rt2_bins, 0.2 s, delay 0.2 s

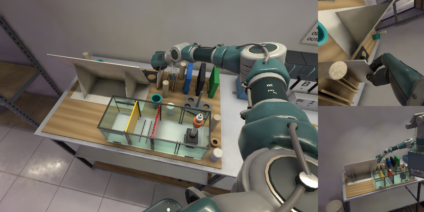R 702 -357 124, 39 -32 -87, 64 77 1, 0, tips 15 39 124, 23 54 125, 6 54 125, -10 41 57, -21 41 52. Base. Head -28 54. Camera 119 -40 704, 51 -27 -82, -47 -88 0

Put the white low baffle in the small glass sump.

0 119 130 155 128 129 153 255 128 128 128 128 128 128 128 128 128 128 128 128 128 128 128 128 128 128 128 128
